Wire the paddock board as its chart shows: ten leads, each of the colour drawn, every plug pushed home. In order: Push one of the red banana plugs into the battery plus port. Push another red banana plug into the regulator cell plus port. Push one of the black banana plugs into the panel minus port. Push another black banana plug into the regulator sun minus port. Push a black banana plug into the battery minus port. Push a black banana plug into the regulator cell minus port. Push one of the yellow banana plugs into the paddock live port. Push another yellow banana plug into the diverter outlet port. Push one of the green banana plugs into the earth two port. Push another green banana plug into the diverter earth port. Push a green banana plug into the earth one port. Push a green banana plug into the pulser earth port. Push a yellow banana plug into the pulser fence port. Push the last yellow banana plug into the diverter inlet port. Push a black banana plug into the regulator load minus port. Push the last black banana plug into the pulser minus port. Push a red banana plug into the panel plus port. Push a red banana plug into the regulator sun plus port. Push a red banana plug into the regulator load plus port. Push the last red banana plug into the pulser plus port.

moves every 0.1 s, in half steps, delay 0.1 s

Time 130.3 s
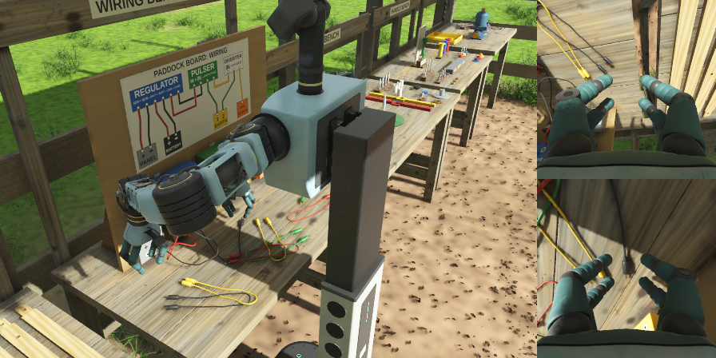C529 R470728599500600500402500518036t518474631i519526631m481526631r481474631e527637637 L416687483495600504429500430035t519526631i519474631m481474631r481526631e458605421

hold
R504512502t500506500i500494500m500494500r500506500
R505526504500498500500i500489500m500490500r500511500
R507540503500494500500t500506500i500495500m500495500r500505500
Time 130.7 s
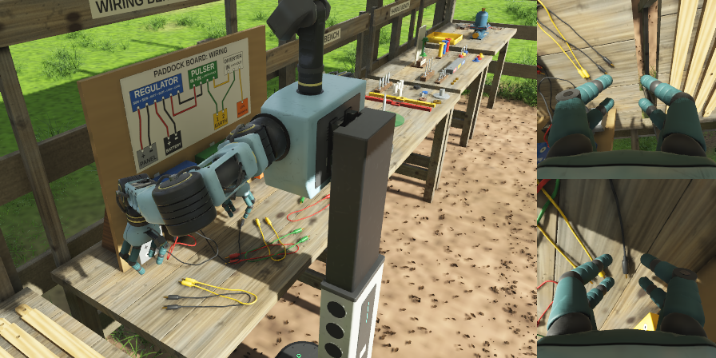C529 R471729599500600500402500518027t518478632i519522631m481522631r481478631e527638636 L416687483495600504429500430035t519526631i519474631m481474631r481526631e458605421

R507548503500492500500t500506500i500495500m500495500r500505500
R505548501t500504499i500496499m500496499r500504499
R504546500t500509496i500486495m500486495r500514495
R503538501499498503500t500504498i500495498m500495498r500505498
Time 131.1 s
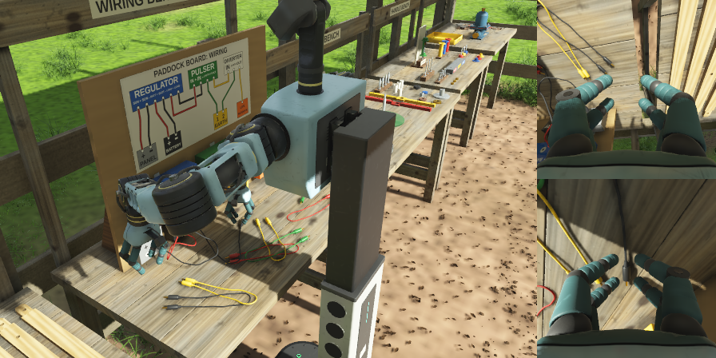C529 R471737600501600500401501515016t518484631i519516631m481517631r481484631e526642634 L416687483495600504429500430035t519526631i519474631m481474631r481526631e458605421

R504530500t500509497i500488495m500488495r500512495
R503520501t500499501i500500501m500500501r500500501
R503514501t500495502i500506503m500506503r500494503
R503510501t500494503m500509504r500491504
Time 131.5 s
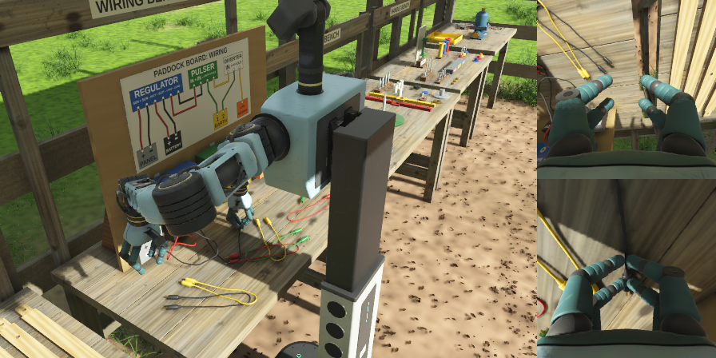C529 R471741599500600500401500514002t518489629i519508628m481508628r481492628e526644632 L416687483495600504429500430035t519526631i519474631m481474631r481526631e458605421

R503512501t500501501i500500502m500507503
Rm500502501r500497501
R503506501t500504500
Rt500502499i500495498m500495498r500505498
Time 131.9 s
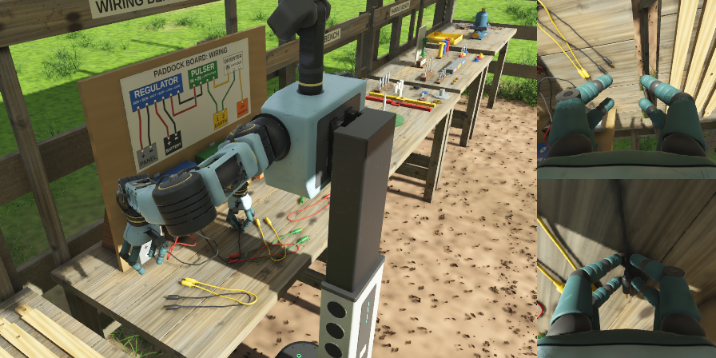C529 R471742599500600500401500514006t518488631i519511631m481515631r481485631e526645632 L416687483495600504429500430035t519526631i519474631m481474631r481526631e458605421

R503508501t500509496i500485493m500484494r500517494
R503508501t500515492i500476486m500474487r500526487
Rt500515492i500477486m500474486r500527486
hold
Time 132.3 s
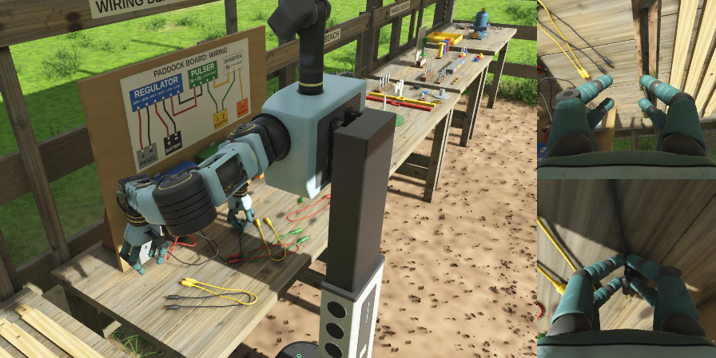C529 R471743599500600500401500514000t519491629i519507629m481512630r481488629e526645632 L416687483495600504429500430035t519526631i519474631m481474631r481526631e458605421

hold
R503480501
R501450497500496500500e500472516
R491416485500484500500e494456522
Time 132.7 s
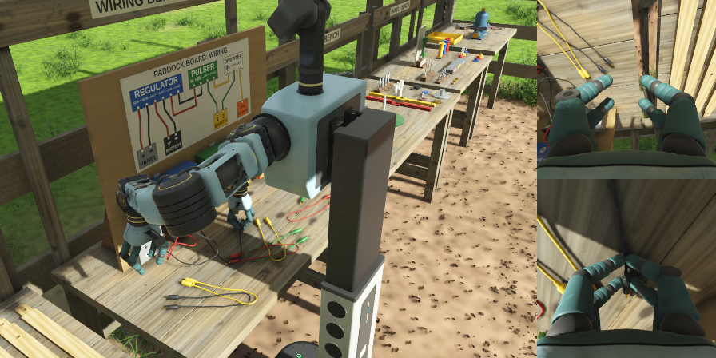C529 R471740599500600500401500514000t519491629i519507629m481512630r481488630e526643633 L416687483495600504429500430035t519526631i519474631m481474631r481526631e458605421

R481398467500468500500e480450517
R464396440500454500500e458456500
R448400421500442500500e438462481
R439408410502434499500e423466465
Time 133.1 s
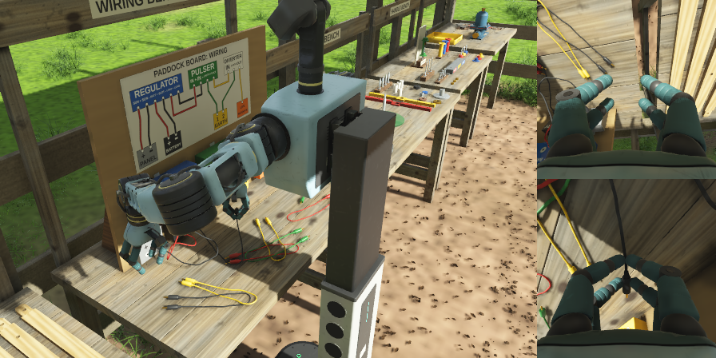C529 R464721589499600500401499485000t519491629i519507629m481512630r481488630e521636634 L416687483495600504429500430035t519526631i519474631m481474631r481526631e458605421

R436412408502428499500e419466455
R437412410502426499500e421464449
R437412410500428500500e425462445
R435412411500430500500e428462438
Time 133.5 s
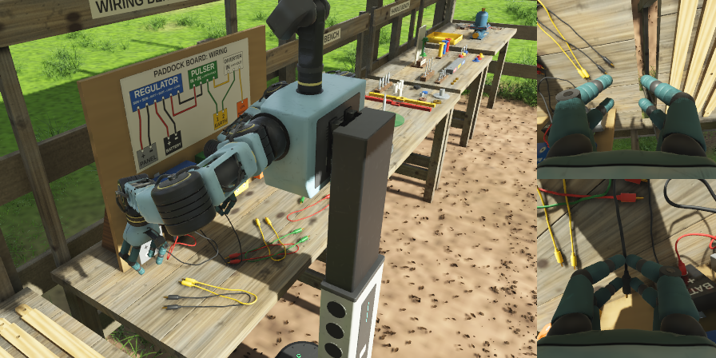C529 R454708575500600501414500449000t519491629i519507629m481512630r481488630e507629625 L416687483495600504429500430035t519526631i519474631m481474631r481526631e458604421

R434416416500434500500e431462432
R425430445500444500500
R418448477499456503500
R425472510499474503500
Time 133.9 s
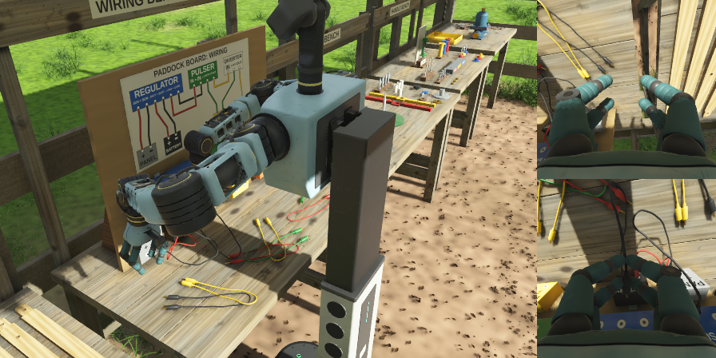C529 R439694564499600501438500421000t519491629i519507629m481512630r481488630e497624614 L416687483495600504429500430035t519526631i519474631m481474631r481526631e458604421

R441490526499486503500
R466500525
hold
R499500505
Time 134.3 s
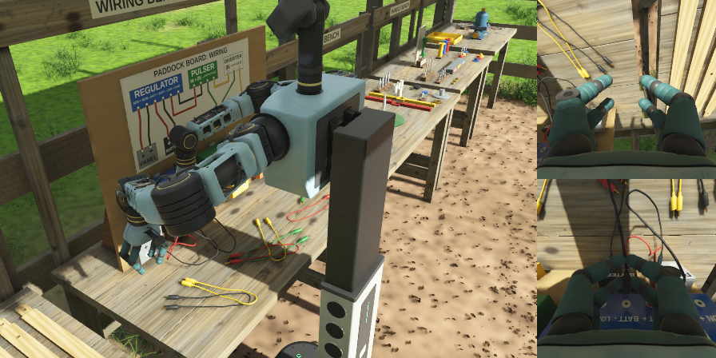C529 R433694567499600501442500419000t519491629i519507629m481512630r481488630e495623611 L416687483495600504429500430035t519526631i519474631m481474631r481526631e458604421

hold
hold
hold
hold
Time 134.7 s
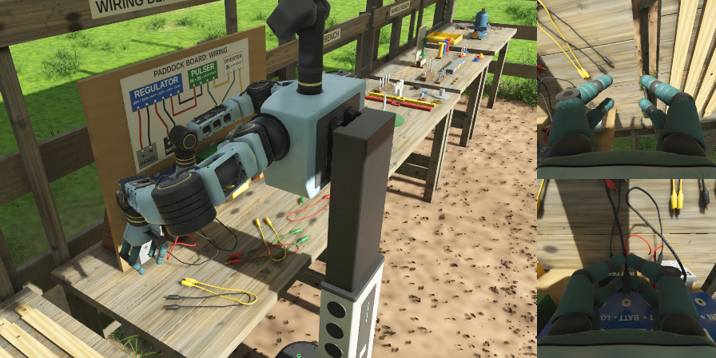C529 R433694568499600501441500419000t519491629i519507629m481512630r481488630e495624611 L416687483495600504429500430035t519526631i519474631m481474631r481526631e458604421

hold
hold
R501498502
R498498504500502500500
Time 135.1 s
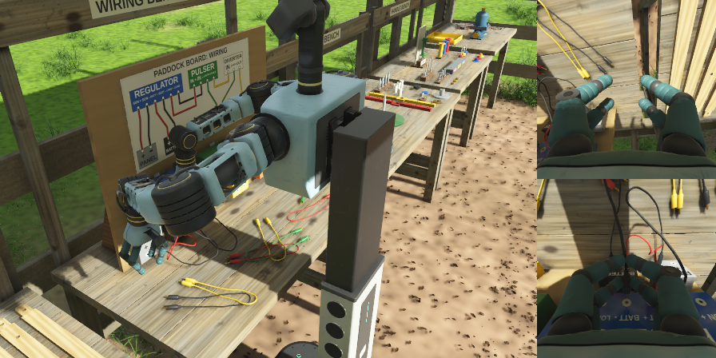C529 R433694568499600501441500419000t519491629i519507629m481512630r481488630e495624611 L416687483495600504429500430035t519526631i519474631m481474631r481526631e458604421

R495498508
R493498509
R493498509
R493498509
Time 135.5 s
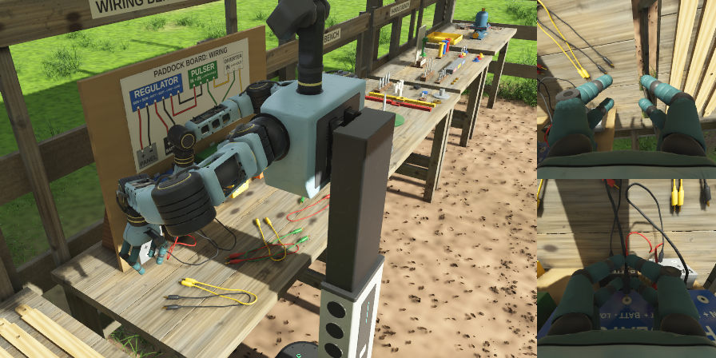C529 R431694569499600501441500420000t519491629i519507629m481512630r481488630e494624610 L416687483495600504429500430035t519526631i519474631m481474631r481526631e458604421

R495498508
R494498506
R496498505
hold
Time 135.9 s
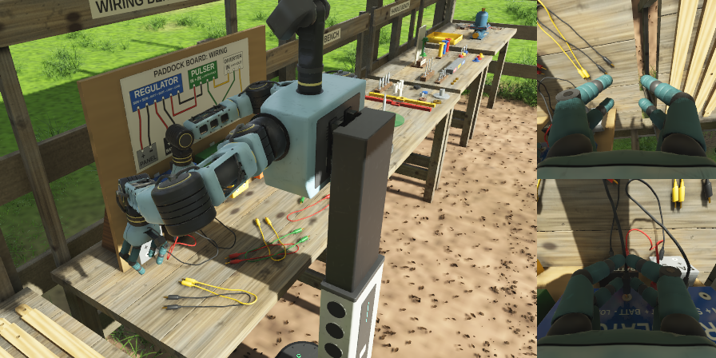C529 R429694570499600501441500420000t519491629i519507629m481512630r481488630e494624609 L416687483495600504429500430035t519526631i519474631m481474631r481526631e458604421

hold
hold
R501500502t500518490i500473482m500470482r500530482
R499500505t500520489i500471480m500468480r500532480
R495500508i500471479m500468479r500533479
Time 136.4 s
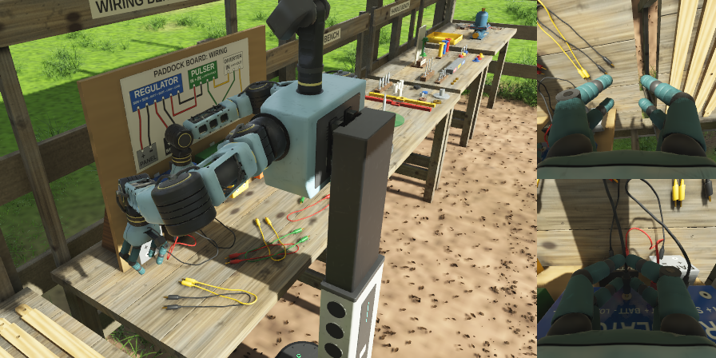C529 R429694570499600501441500419000t519491629i519506629m481511630r481488630e494624609 L416687483495600504429500430035t519526631i519474631m481474631r481526631e458604421

R492500510
R490500511
R488500512t500516491i500475484m500472484r500528484
R488500512t500512494i500480489m500478489r500522489
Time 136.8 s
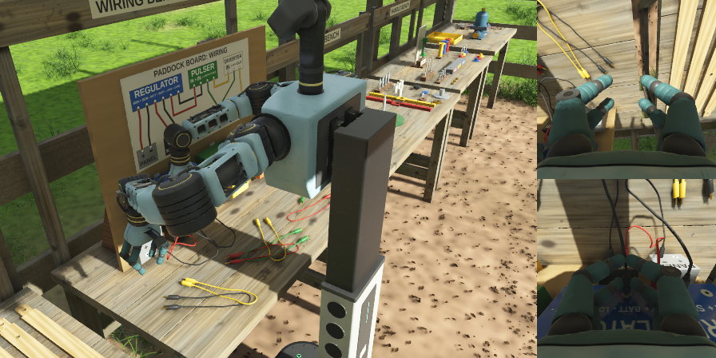C529 R428694571499600500441500419000t519491629i519506629m481511630r481488630e494624608 L416687483495600504429500430035t519526631i519474631m481474631r481526631e458605421

R487500513t500511495i500483490m500480490r500520490
R486500515i500481489m500479489r500522489
Rt500513494m500477488r500523488
Ri500479488m500476488r500524488
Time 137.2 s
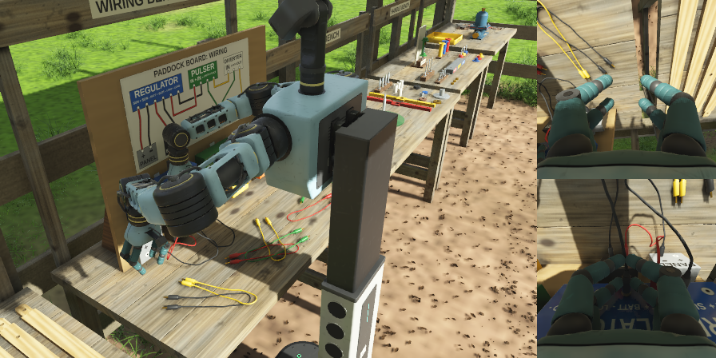C529 R427694571499600500441500419000t519491629i519507629m481511630r481488630e493624607 L417687483495600505429500430035t519526631i519474631m481474631r481526631e458605421

Rt500512494i500481489m500479489r500522489
Rt500508497i500487494m500485494r500516493
Rt500504499i500493497m500491497r500510496
Rt500502500i500496499m500495498r500506498
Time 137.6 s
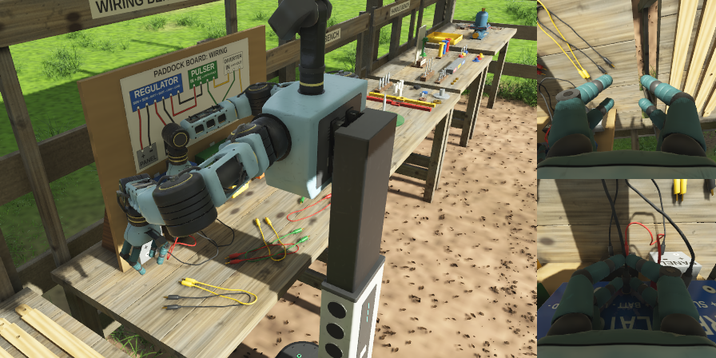C529 R426694572499600500441500419000t519491629i519507629m481512630r481488630e493624607 L416687483495600505429500430035t519526631i519474631m481474631r481526631e458605421

R499500505t500501500i500497499m500495498
R506500499t500497500i500502500m500499499r500502499
R511498496t500492501i500509501m500504500r500496500
R513496495t500491501i500512501m500507501r500493501
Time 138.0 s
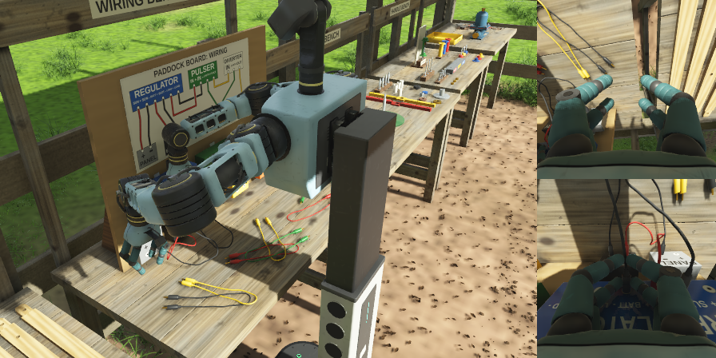C529 R427694572499600501441500420005t519488630i519509630m481513630r481486630e493624608 L416687483495600504429500430035t519526631i519474631m481474631r481526631e458605421

R516490492t500493501m500507501r500493501
R524474486
R541462475500502500500m500502500r500498500e505478520
R565456461500510500500e511474531
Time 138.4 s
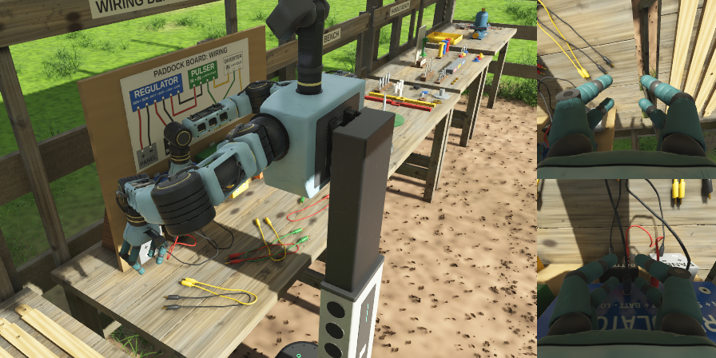C529 R431690569498600501440500420022t519481631i519519631m481520631r481480631e494622611 L416687483495600504429500430035t519526631i519474631m481474631r481526631e458604421

R591464465499522498500t500493500i500507500m500506500r500494500e521480543
R614488483499536498500e539494561
R625516507499546498500
R629544521498554497500
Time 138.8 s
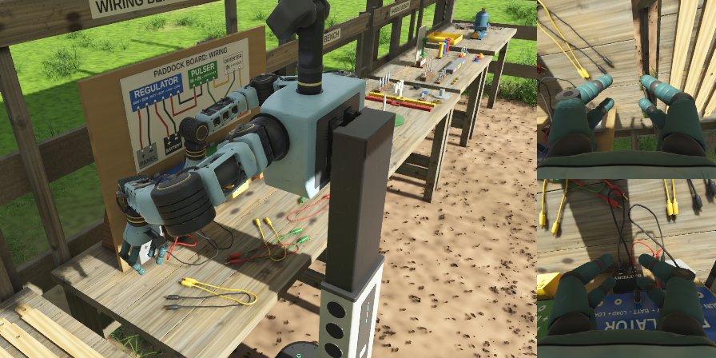C529 R450689567498600501425499434035t519474631i519525631m481525631r481475631e500620620 L416687483495600505429500430035t519526631i519474631m481474631r481526631e458604421

R619566524498558497500
R601590521498558497500m500501500
R579606516499556498500
R557612510499548498500e532556507
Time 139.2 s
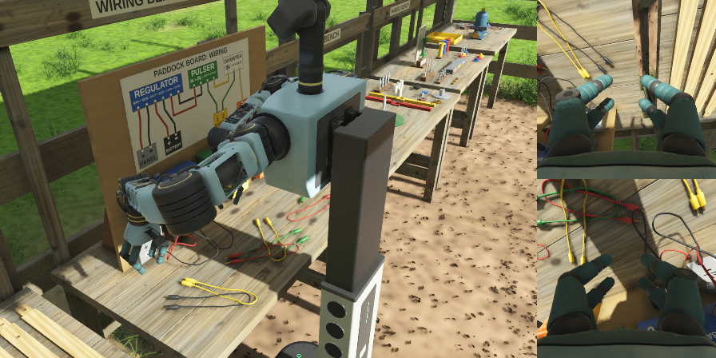C529 R466704570499600501407500463035t519474631i519526631m481526631r481474631e510628629 L416687483495600504429500430035t519526631i519474631m481474631r481526631e458604421

R542602508499538498500e522550498
R532584507499526498500e516540495
R524560505500516500500
R514534503
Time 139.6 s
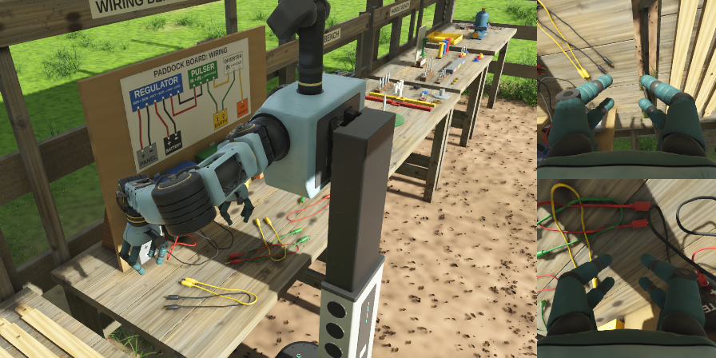C529 R471718571500600500402501478036t519474631i519526631m481526631r481474631e513635628 L416687483495600504429500430035t519526631i519474631m481474631r481526631e458605421

hold
hold
hold
hold
B496495500
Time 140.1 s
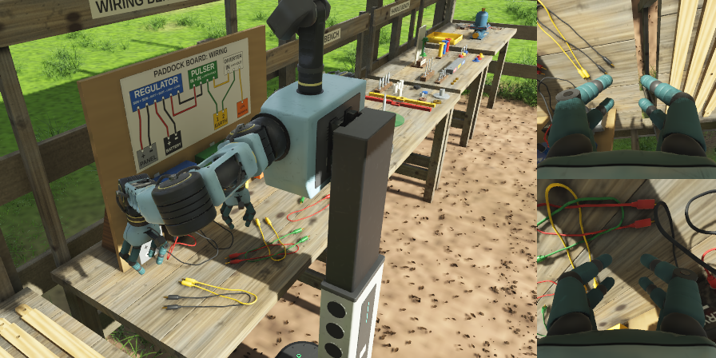C529 R471719571500600500402500478036t519474631i519526631m481526631r481474631e514636628 L416687483495600504429500430035t519526631i519474631m481474631r481526631e458605421

B489484500
B481470499
B474460499
B470454499
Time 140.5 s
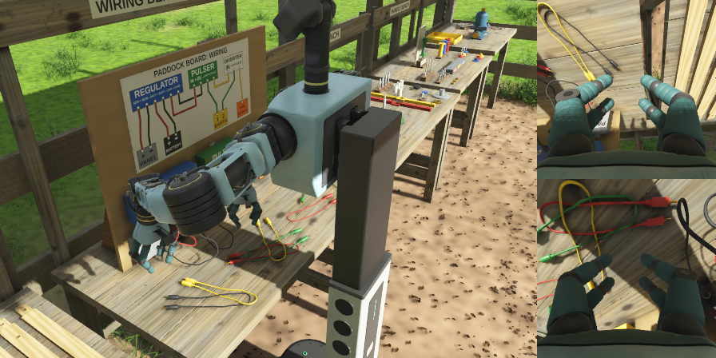C529 R482719576500600501402501478036t519474631i519526631m481526631r481474631e526636633 L427687488495600505429500430035t519526631i519474631m481474631r481526631e470604426

B469453499
B471456499
B476464499
B484476499
